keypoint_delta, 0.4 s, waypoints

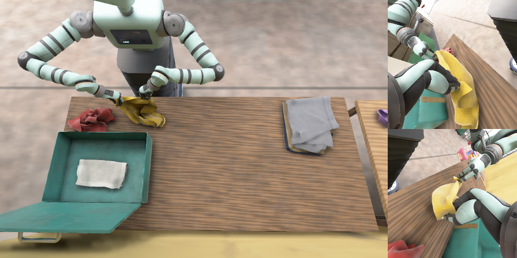R -409 998 496, 0 99 -17, 100 1 5, 0, tips 13 29 105, 18 42 105, 3 42 105. L -257 1002 534, 0 99 -13, 100 2 9, 0, tips 11 -33 104, 17 -34 102, 4 -42 104. Base. Camera 1135, -1 94 33, 100 1 0

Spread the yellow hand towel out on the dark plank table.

R498495504505501500496500500t505535481i497476486m501488493 L501492496500501500500501500t507466481i498516489m500511494 B500500500
